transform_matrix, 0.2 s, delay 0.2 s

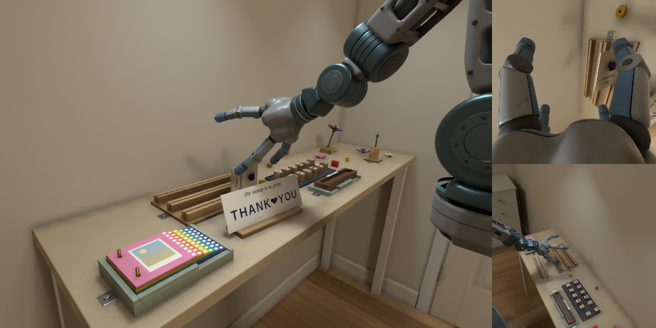R 660 -170 968, 83 -18 -52, -21 77 -60, 160, tips 0 -94 158, 93 0 157, 0 94 157, -93 0 158. Base. Camera 330 420 1106, 48 -83 -29, -86 -51 4
matrix: -0.515 -0.208 0.831 0.660 -0.609 0.771 -0.184 -0.170 -0.603 -0.601 -0.524 0.968; gripper: 0.160; thumb: 0.000 -0.094 0.158; index: 0.093 0.000 0.157; middle: 0.000 0.094 0.157; ring: -0.093 0.000 0.158
base: 0.000 0.000 0.000

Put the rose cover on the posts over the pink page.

matrix: -0.435 -0.137 0.890 0.676 -0.629 0.754 -0.191 -0.172 -0.645 -0.643 -0.414 0.952
